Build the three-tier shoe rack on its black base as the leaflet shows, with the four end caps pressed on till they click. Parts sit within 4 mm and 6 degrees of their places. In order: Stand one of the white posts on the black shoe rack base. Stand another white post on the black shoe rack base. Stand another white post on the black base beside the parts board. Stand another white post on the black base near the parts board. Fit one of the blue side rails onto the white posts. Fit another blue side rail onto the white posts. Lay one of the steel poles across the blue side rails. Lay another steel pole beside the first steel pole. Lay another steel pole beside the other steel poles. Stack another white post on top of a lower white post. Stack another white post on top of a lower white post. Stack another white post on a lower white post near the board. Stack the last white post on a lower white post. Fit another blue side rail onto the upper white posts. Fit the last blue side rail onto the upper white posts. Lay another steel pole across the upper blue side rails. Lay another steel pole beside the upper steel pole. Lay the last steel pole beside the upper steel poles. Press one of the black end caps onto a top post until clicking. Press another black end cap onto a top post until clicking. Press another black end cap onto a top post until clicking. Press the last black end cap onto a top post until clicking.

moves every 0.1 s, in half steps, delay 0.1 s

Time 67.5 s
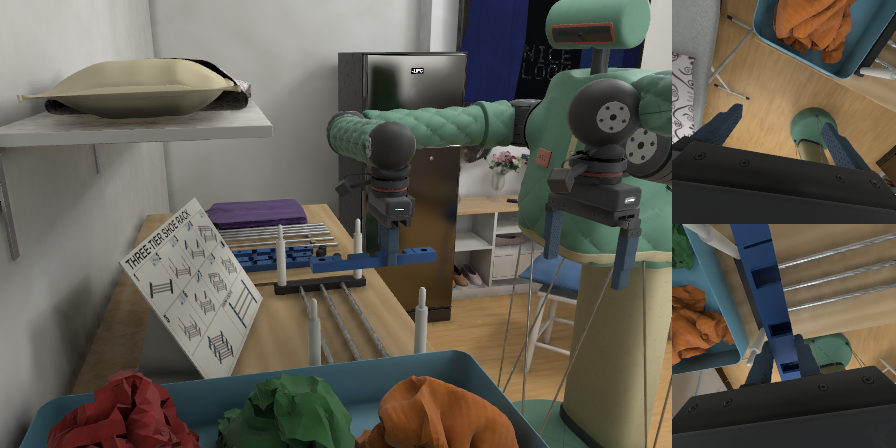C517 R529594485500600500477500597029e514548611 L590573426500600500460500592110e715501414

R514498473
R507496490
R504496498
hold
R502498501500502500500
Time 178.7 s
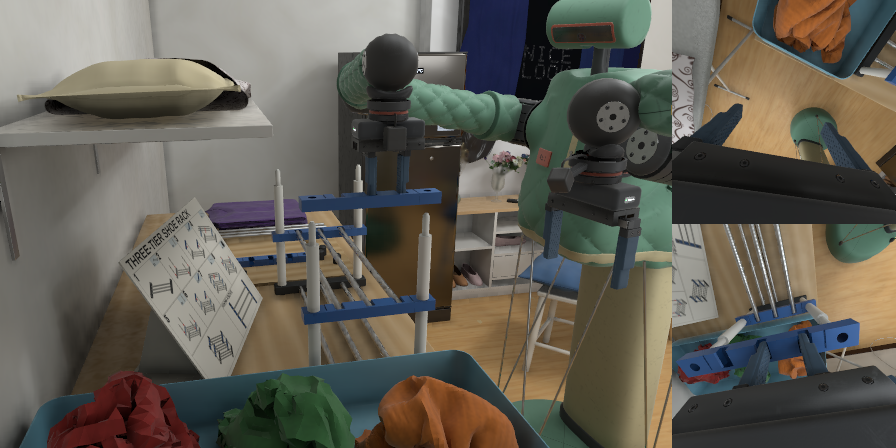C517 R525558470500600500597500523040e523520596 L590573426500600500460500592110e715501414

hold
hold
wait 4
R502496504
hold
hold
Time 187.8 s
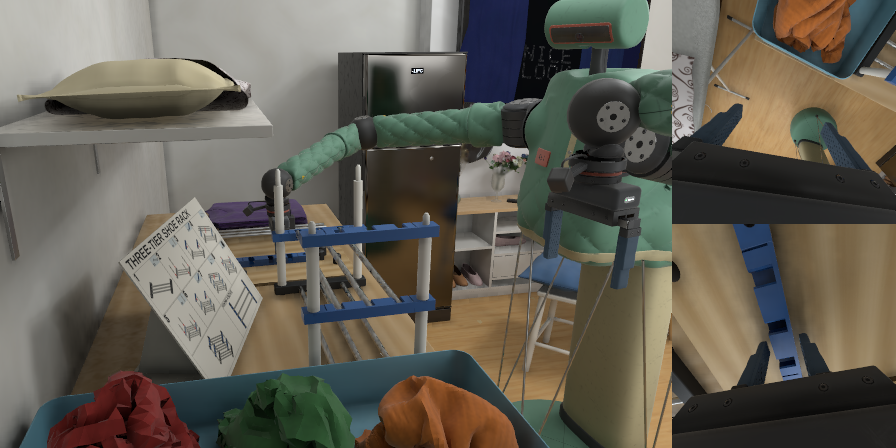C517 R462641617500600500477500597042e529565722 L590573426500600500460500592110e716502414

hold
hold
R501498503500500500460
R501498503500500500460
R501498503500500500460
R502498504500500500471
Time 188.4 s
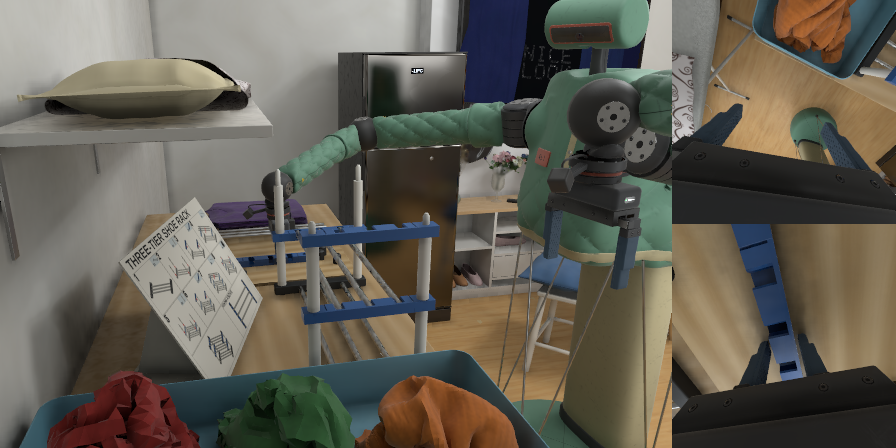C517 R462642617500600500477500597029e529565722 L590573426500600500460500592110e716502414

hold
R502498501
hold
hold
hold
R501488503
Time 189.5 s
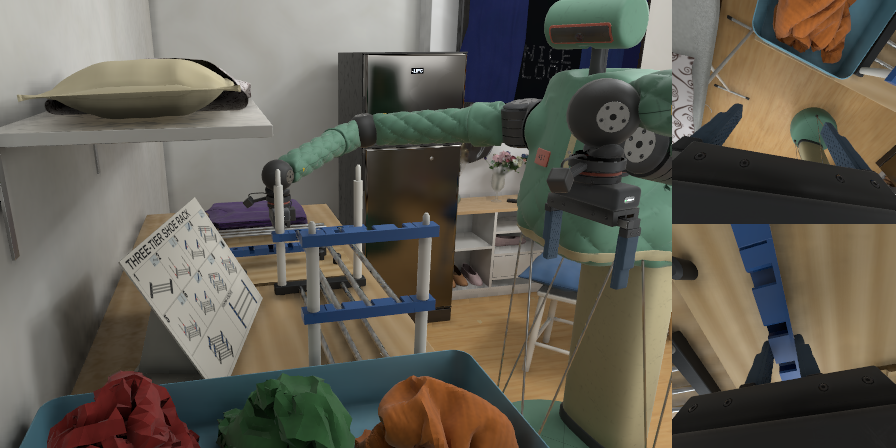C517 R463632616500600500477500597029e529562723 L590573426500600500460500592110e716502414

R541404475
R546406471e491464489
R550410469
R552414470
R552414470
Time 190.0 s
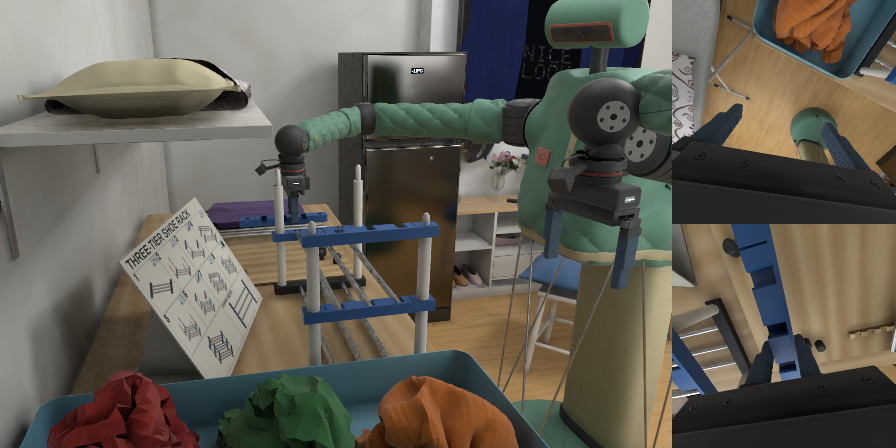C517 R476605607500600500477500597029e528551722 L590573426500600500460500592110e716501413

R553412469
R556412468
R555414470e487466477
R555414470e486458471
R553414469
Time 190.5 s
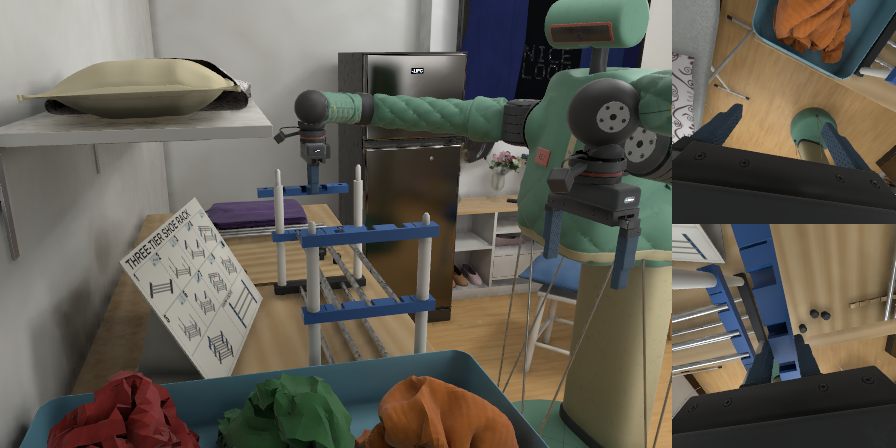C517 R489584599500600500477500597029e526544719 L590573426500600500460500592110e716501414

R554414467
R552416470
R547426474
R541436479
R528460488
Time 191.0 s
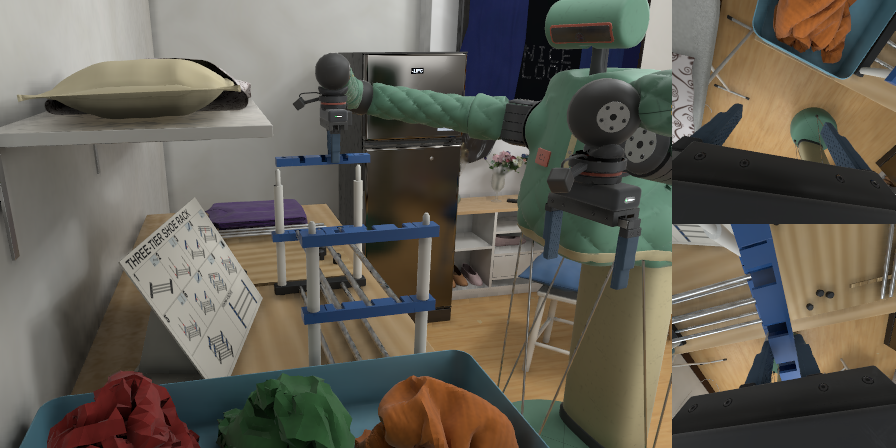C517 R503563590500600500477500597029e524533713 L590573426500600500460500592110e715502414

R517474492
R508486498
hold
R501496503
hold
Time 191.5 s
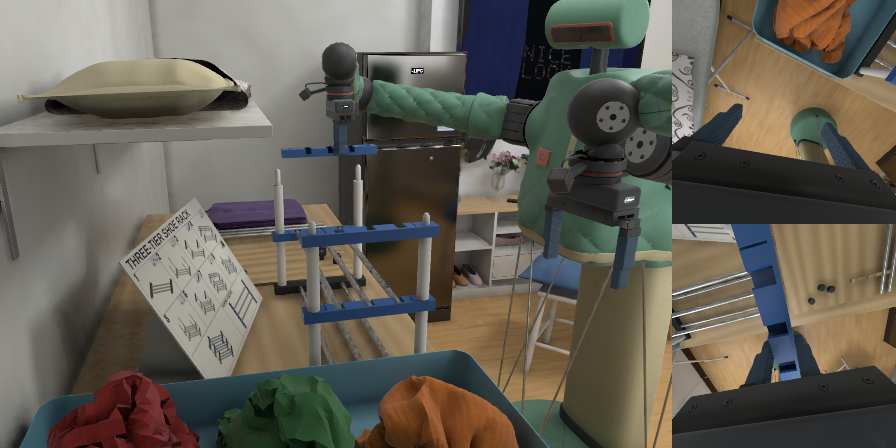C517 R506559588500600500477500597029e523530710 L590573426500600500460500592110e715502414

hold
R503498502
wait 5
R502498504
hold
hold
hold
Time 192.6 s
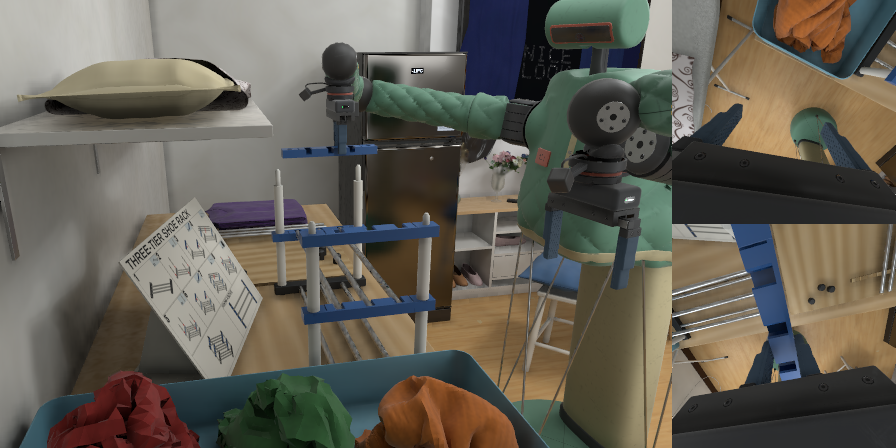C517 R506559588500600500477500597029e523531710 L590573426500600500460500592110e716502414

R495496494
R489498480499498502500e488498472
R482502466e482496459
R477506455e477502448
R477514460e480508452
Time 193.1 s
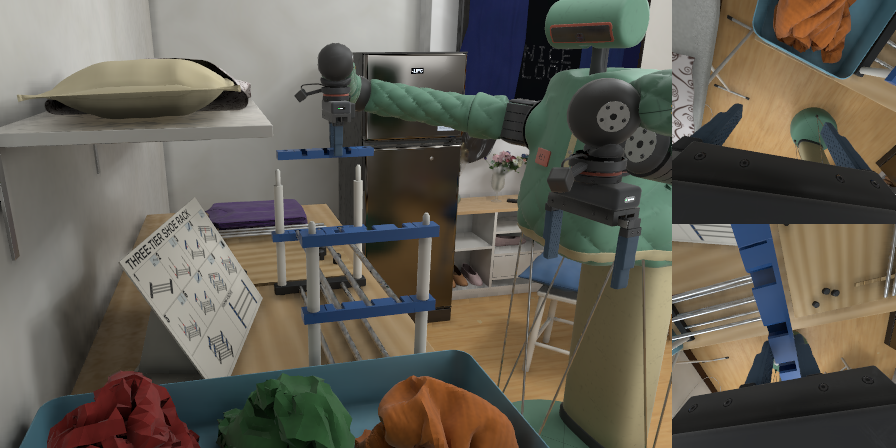C517 R502559581500600500476500597029e520530703 L590573426500600500460500592110e715501413

R483522471e484512463
R493522488499500502500
R500522500
R502524504
R501528503
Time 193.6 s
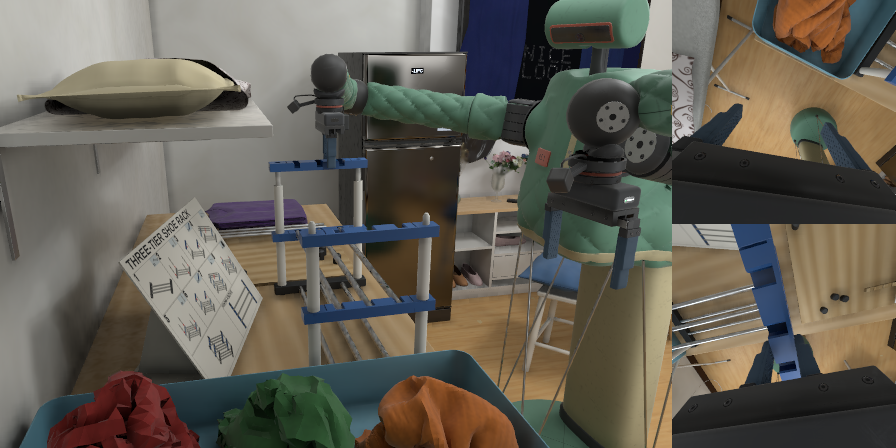C517 R499566577499600500476500597029e518533700 L590572426500600500460500592110e716501414

R502530501
R502528501
R501522503
R502514504
R502506504
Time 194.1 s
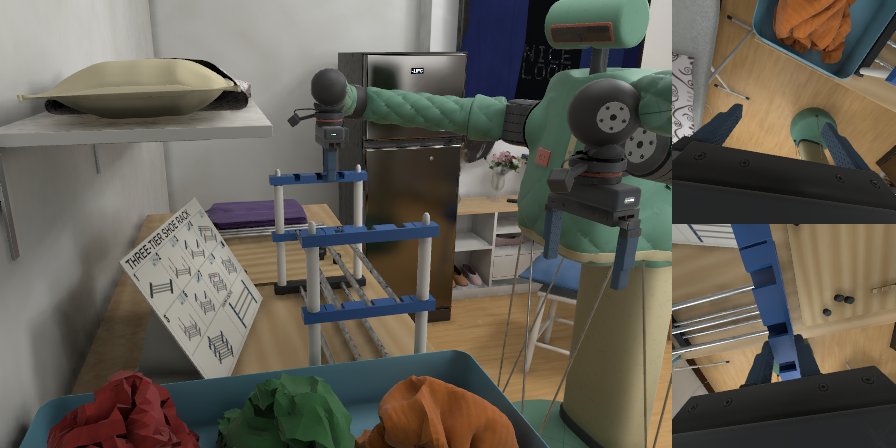C517 R499573576499600500476500597029e518536701 L590573426500600500460500592110e716501414

hold
hold
hold
R502502501499500502513
hold
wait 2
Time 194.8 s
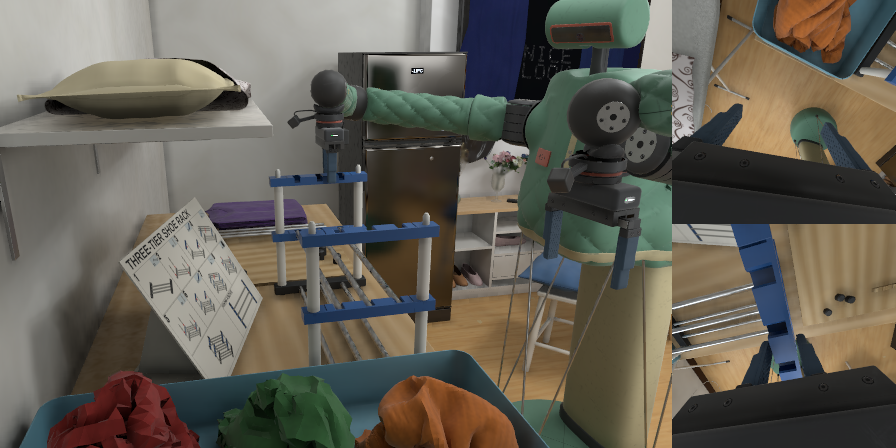C517 R499574576500600500476500597043e518537701 L590573426500600500460500592110e715501414

hold
R502496504
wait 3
R501486503
R501474503
R497462512
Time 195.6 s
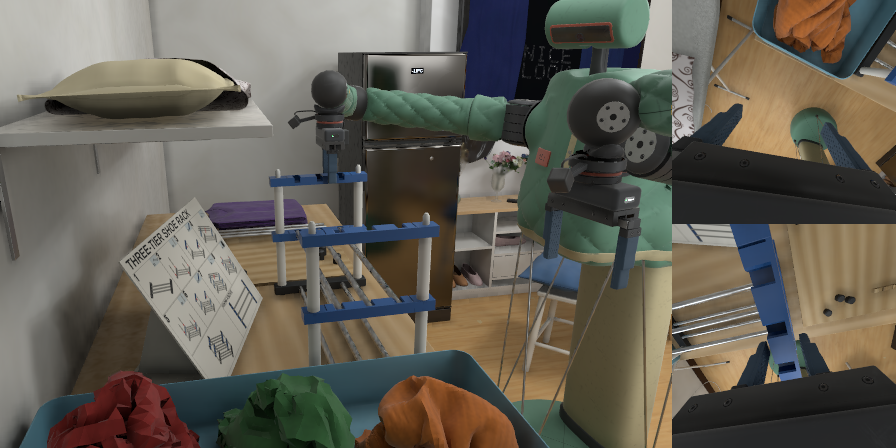C517 R499573577499600499476500597042e518537701 L590573426500600500460500592110e716501414

R491458523e504482505
R479460544e511482522
R469472563500500500479
R457496580
R451518585
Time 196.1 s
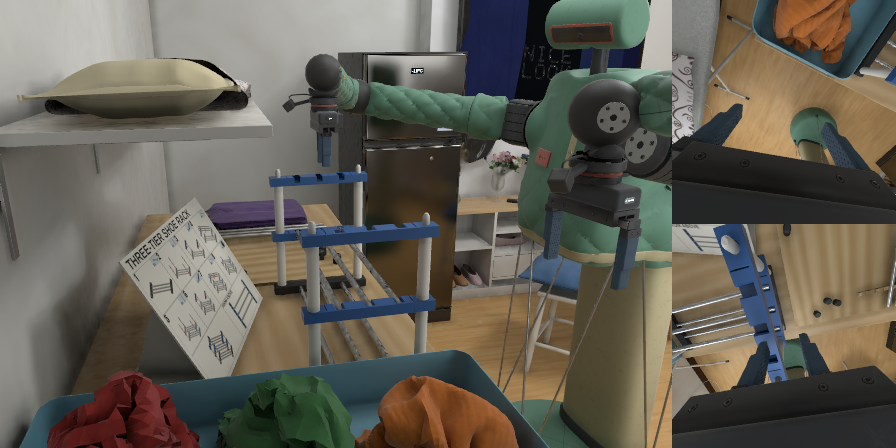C517 R495565585499600499476500597042e521533707 L590573426500600500460500592110e716502414

R449536589
R451544585
R453548582e524522543
R453550582
R452552584
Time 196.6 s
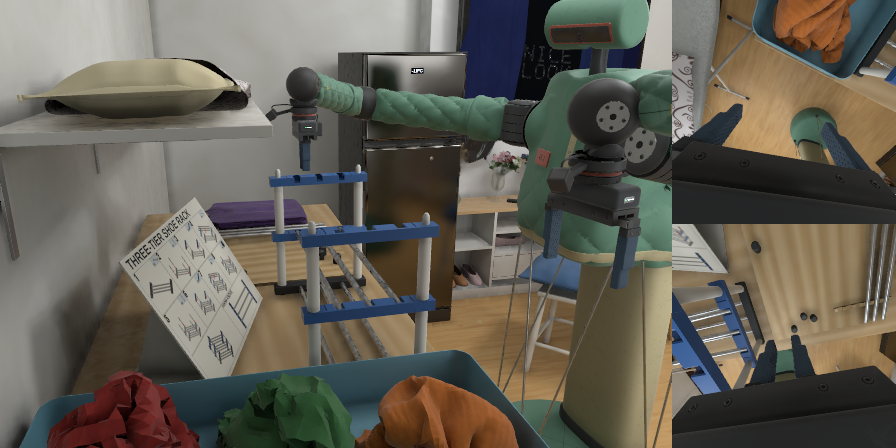C517 R480576610500600499476500597021e531540726 L590573426500600500460500592110e716502414

R453554582
R453556582
R452554584e521518529
R452554584
R453554582
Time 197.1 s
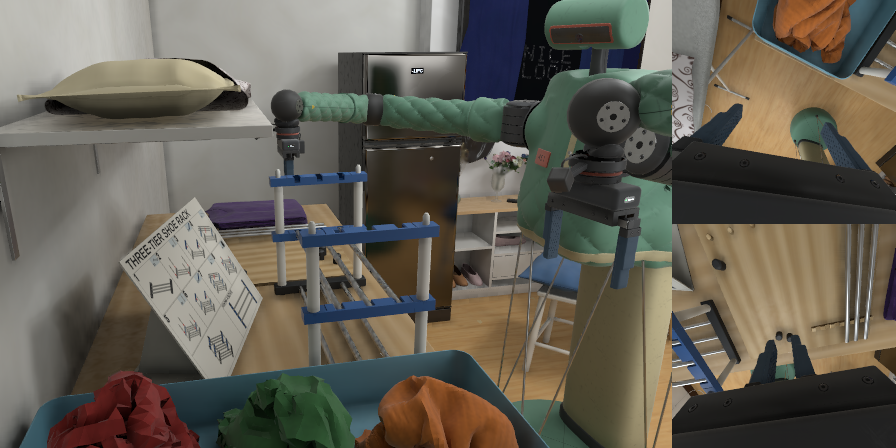C517 R468590630500600499476501597021e537546736 L590573426500600500460500592110e716502414

R453556579502500501500
R453554579
R453554579
R455554580
R455554580500502500500e507512507
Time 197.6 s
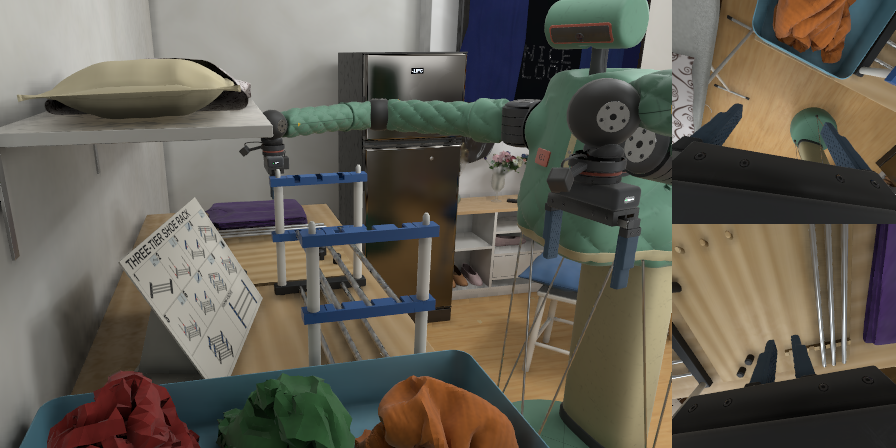C517 R455605651500600500476500597021e543551743 L590573426500600500460500592110e716502413

R455556580
R452554581
R456554579
R460546569
R467538559
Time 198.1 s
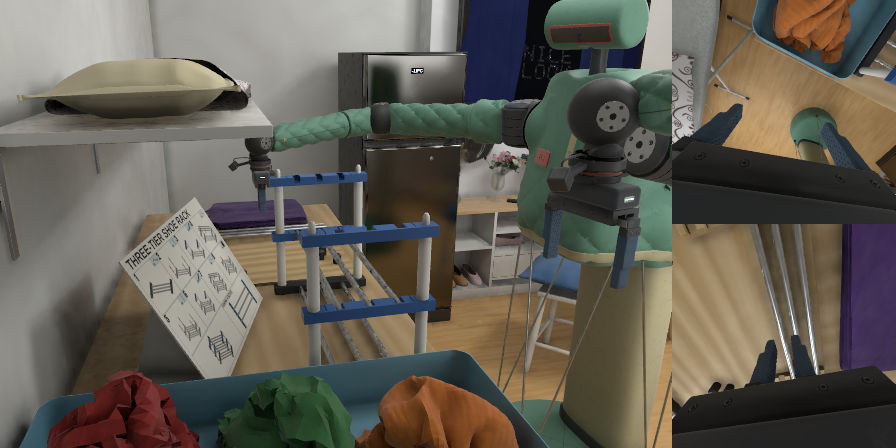C517 R441622675500600500477500597021e546556745 L590572426500600500460500592110e716502414

R478524539
R489514524
R495504511
R499500504
hold
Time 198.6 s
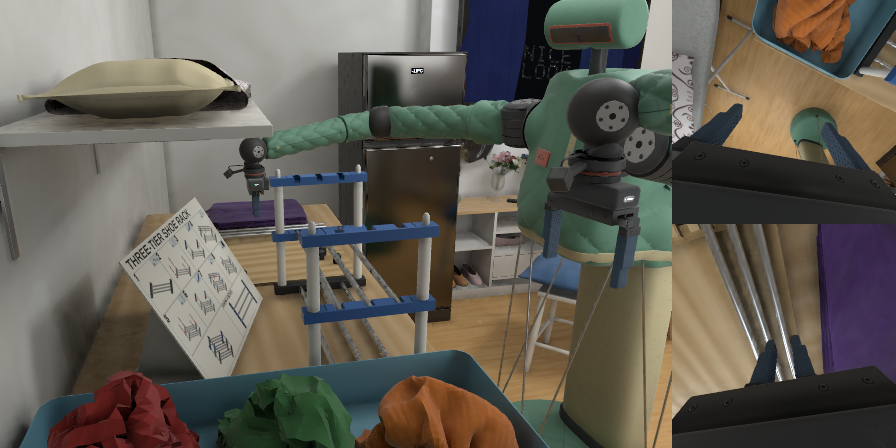C517 R436628683500600500477500597021e546558745 L590572426500600500460500592110e716502414

hold
hold
hold
R501496498
hold
R501496498
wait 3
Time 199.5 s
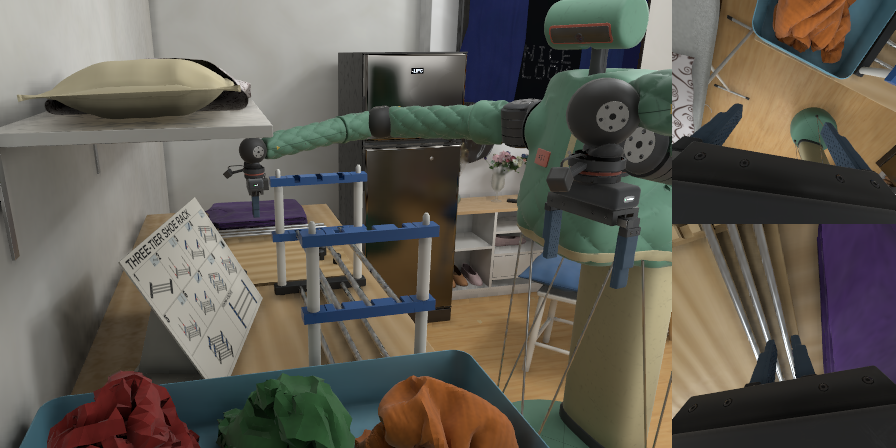C517 R436628683500600500477500597021e546558745 L590572426500600500460500592110e716502414

R502508501
R504520501
R504534501
R504542501
R504542501
R503534499
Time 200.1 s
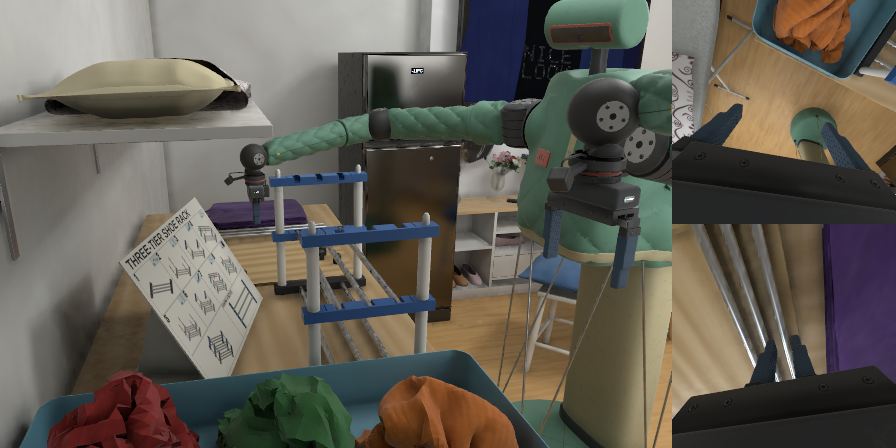C517 R437635683500600500477500597021e546560744 L590572426500600500460500592110e716502414

R503526499
R502520501e487502487
R502508501e489502488
Re491506489
hold
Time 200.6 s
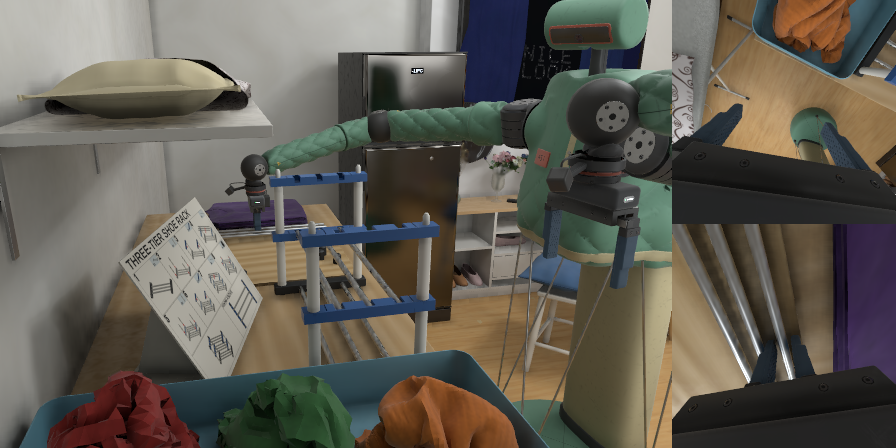C517 R437642683500600500477500597021e545562744 L590572426500600500460500592110e716501413

R500498500500500500479
hold
hold
hold
hold
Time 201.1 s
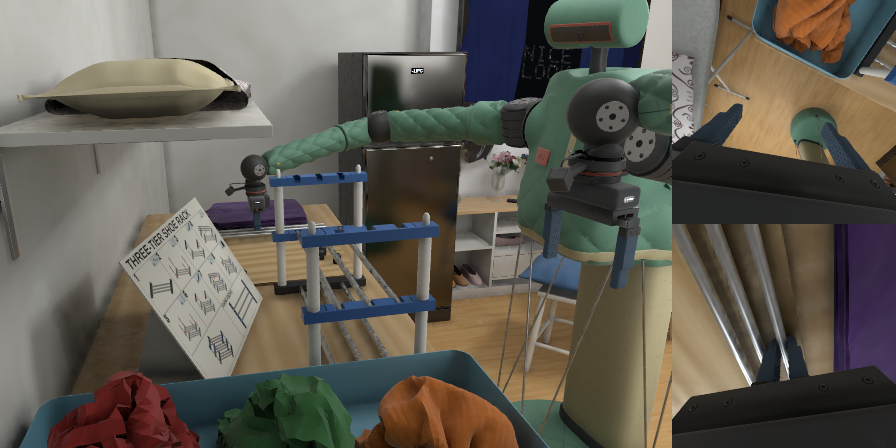C517 R437642682500600500477500597011e545562743 L590572426500600500460500592110e716502413

hold
R502486501
R503472499
R508452491
R514434480
R522420464
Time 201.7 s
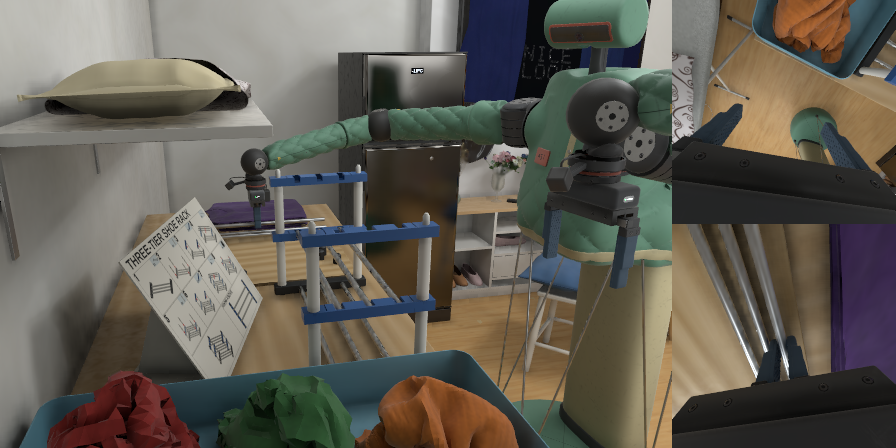C517 R438633680500600500477500597011e546559745 L590572426500600500460500592110e716501413

R529414450
R536418440
R541418433e488474489
R542424432
R541424429
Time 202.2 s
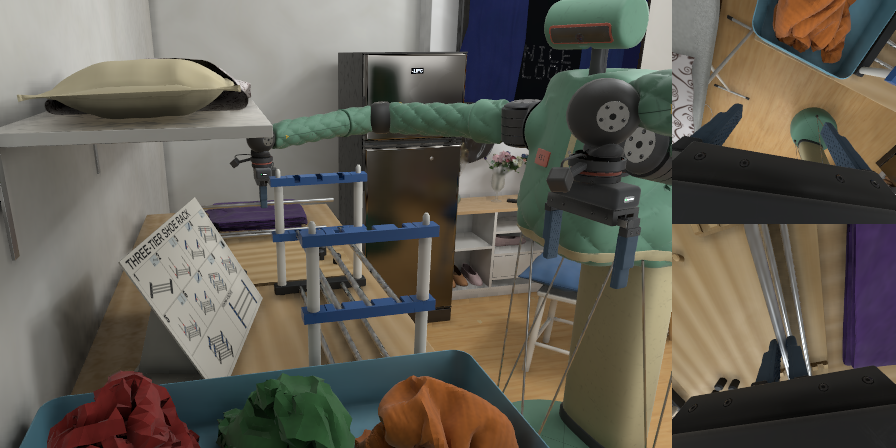C517 R447612664500600500477500597011e545552745 L590573426500600500460500592110e716502414

R541426429
R540428431500504500500
R541426429500514500500
R541426429498524499500
R539428429498530499500
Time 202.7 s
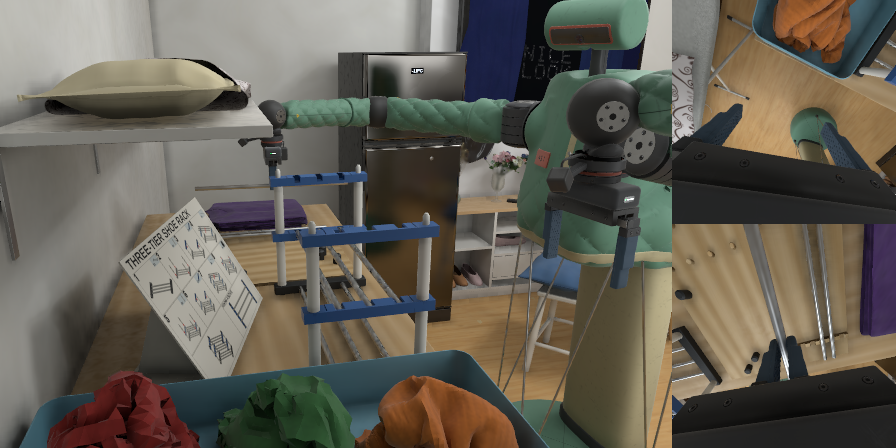C517 R457595646500600501484499599011e542548741 L590573426500600500460500592110e716502414

R536426426500534500500e466474457
R535426427500534500500e466470455
R534428426498534499500e467468453
R532430425498534499500
R533428423500534500500
